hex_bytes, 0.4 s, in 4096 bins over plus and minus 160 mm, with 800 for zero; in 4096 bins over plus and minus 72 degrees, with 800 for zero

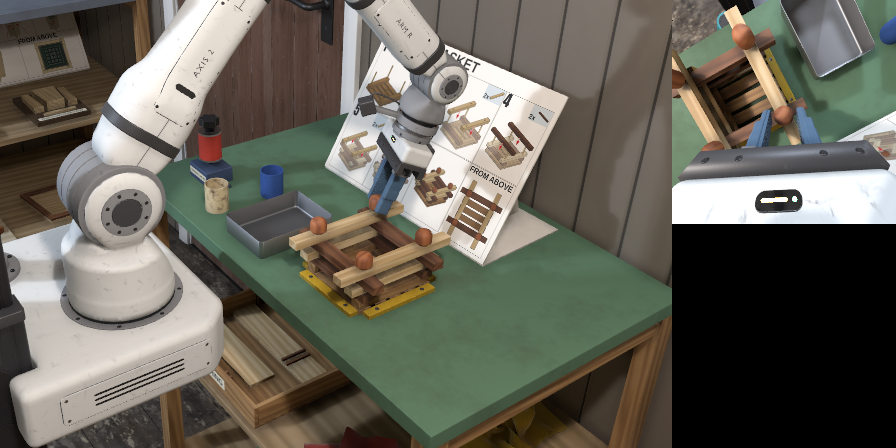R 95 730 1261, -35 93 -9, -24 0 97, 34. Base. Camera 828, 2 53 85, 100 -3 0

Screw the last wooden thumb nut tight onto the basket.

80380682281C71779BB10800800800
